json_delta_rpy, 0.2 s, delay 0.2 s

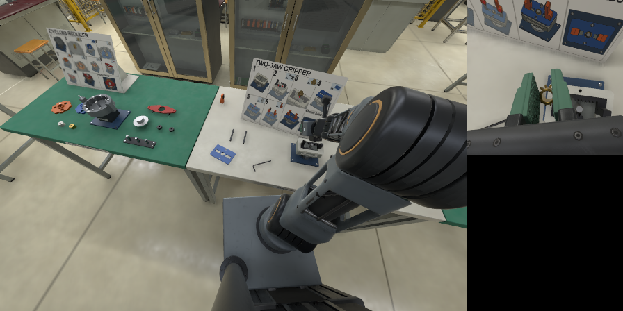R 423 -164 161, 68 -1 -74, -1 -100 1, 18. Base. Camera 7 163 661, 51 -3 -86, -5 -100 0

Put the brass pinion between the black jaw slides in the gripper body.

{"arm": {"position": {"x": -5.8, "y": -7.4, "z": -7.9}, "rotation": {"roll": 0.7, "pitch": 0.9, "yaw": -1.4}, "grip": 0.00}}
